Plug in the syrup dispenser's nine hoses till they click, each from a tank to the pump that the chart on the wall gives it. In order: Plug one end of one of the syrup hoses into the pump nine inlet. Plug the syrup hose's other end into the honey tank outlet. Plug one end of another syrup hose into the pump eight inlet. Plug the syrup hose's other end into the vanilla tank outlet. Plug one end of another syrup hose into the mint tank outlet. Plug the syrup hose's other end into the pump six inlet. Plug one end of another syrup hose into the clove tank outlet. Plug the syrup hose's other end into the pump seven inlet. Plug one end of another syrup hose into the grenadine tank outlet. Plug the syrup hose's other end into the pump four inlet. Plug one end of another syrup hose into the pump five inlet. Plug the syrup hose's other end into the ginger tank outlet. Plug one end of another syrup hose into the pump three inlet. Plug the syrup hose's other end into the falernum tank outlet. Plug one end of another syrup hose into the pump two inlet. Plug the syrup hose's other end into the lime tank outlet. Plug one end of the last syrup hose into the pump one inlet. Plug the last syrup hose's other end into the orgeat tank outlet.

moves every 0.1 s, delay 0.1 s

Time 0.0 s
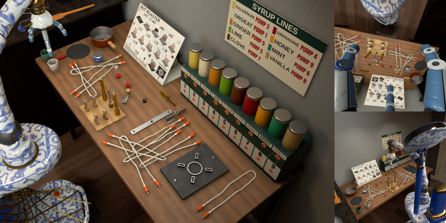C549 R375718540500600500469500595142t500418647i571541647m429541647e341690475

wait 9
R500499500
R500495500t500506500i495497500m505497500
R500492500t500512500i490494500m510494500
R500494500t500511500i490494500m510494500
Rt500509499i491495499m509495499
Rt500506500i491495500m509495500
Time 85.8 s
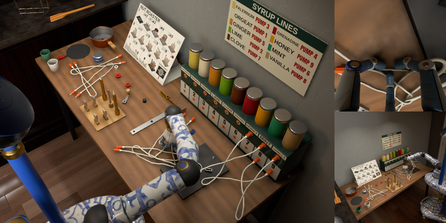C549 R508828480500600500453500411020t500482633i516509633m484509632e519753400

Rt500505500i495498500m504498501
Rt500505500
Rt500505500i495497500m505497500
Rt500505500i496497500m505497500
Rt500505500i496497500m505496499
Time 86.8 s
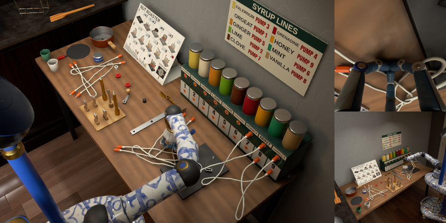C549 R508828480500600500453500412002t500492634i506503634m490507635e519753400

Rt500505497i496498496m507496496
Rt500505497i495497495m509495495
R500497500
R500492500
R500490500
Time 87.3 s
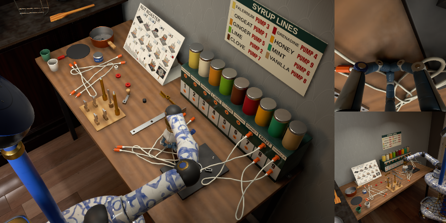C549 R508827480500600500453500411001t500493633i506503634m490506634e519753400

R500489500
R500487500
R500484500
R500482500e499495499
R500482500
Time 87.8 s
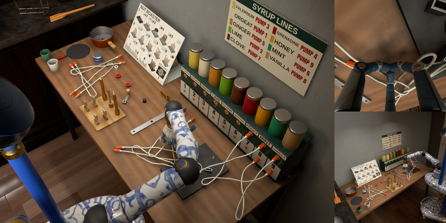C549 R508820480500600500453500411001t500493633i506503634m490506634e518749399

R500488500
hold
hold
hold
hold
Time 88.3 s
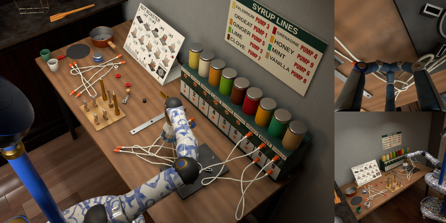C549 R508816480500600500453500412001t500493633i506503634m490506634e517747399

hold
hold
R500501500
hold
hold
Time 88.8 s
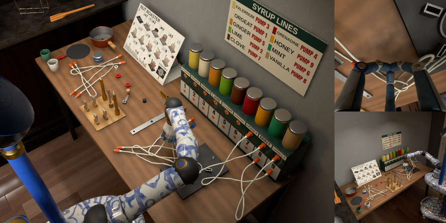C549 R508816480500600500453500411001t500493633i506503634m490506634e517747399

hold
R504494496493504501500t500505496i493496494m509495494
R510490492485508501500t500508495i490495492m512493492
R515489492479512501500t500508494i490495491m512493491
R517489492477515501500
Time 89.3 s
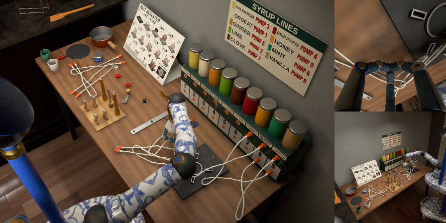C549 R511814477498599486446487417000t500493633i506503634m490506634e515747403

R516491494483520501500i489494491e481503528
R513495496493525499500e492499511
R513497498500528498500
R513500499504528497500
R512501500505526497500
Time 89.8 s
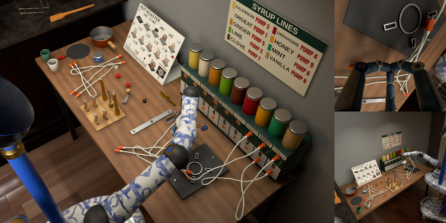C549 R519811475486595472417473451000t500493633i506503634m490506634e509748414

R510501500504521497500
R506500501502511499500
R502500501501503500500
R500500500
hold
